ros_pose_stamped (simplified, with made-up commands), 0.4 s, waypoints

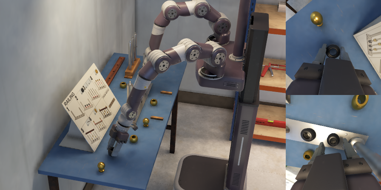R 460 -25 53, 18 7 -98, 37 -93 0, 62. L 478 567 40, 31 29 -91, 67 -74 0, 45. Base. Camera -27 2129 1415, 19 -82 -54, -97 -23 1
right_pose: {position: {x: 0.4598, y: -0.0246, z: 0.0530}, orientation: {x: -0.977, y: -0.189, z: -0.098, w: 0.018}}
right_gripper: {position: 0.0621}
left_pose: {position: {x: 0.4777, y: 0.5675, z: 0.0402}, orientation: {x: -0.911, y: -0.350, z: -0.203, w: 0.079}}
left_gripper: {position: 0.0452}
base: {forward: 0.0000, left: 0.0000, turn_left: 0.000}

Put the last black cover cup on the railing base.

right_pose: {position: {x: 0.4653, y: -0.0298, z: 0.1559}, orientation: {x: -0.978, y: -0.181, z: -0.099, w: 0.020}}
left_pose: {position: {x: 0.4859, y: 0.4793, z: 0.0653}, orientation: {x: -0.933, y: -0.286, z: -0.207, w: 0.066}}
left_gripper: {position: 0.0352}
base: {forward: 0.0001, left: 0.0000, turn_left: 0.000}
